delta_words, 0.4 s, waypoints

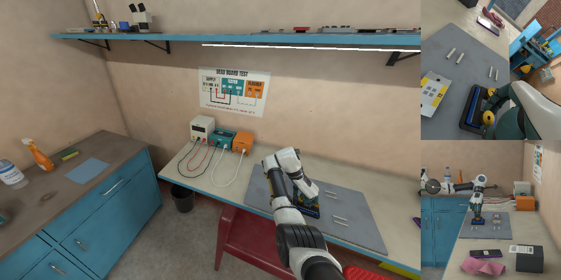R 393 603 423, -1 100 0, 82 0 -58, 24, tips 15 27 124, 24 65 125, 7 66 125, -10 42 56, -22 42 51. Base. Camera 653, 0 57 82, 100 0 0

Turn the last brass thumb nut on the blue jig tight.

R left 1 near 1 ccw 48 open 3t500499499i500501500m500502500r500499504l501498505 B500500500
